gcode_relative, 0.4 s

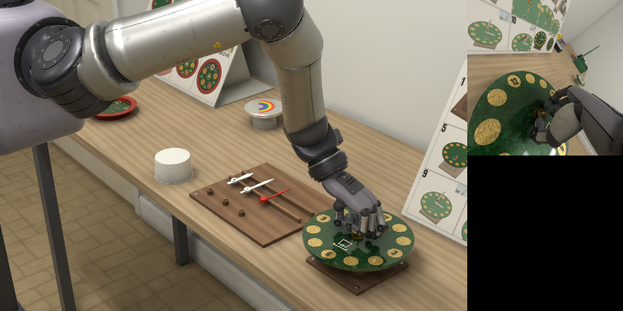R 423 -363 61, 0 0 -100, 23 -97 0, 13, tips 14 21 90, 14 57 92, 6 36 62, -9 34 55. Base. Camera -325 -1058 747, 52 72 -47, 80 -60 -4

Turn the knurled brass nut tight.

G91 G1 X1.9 Y-0.3 Z0.5 A-0.3 B-0.3 C37.6 S13.7
M100 (ring) -0.2 0.0 1.0
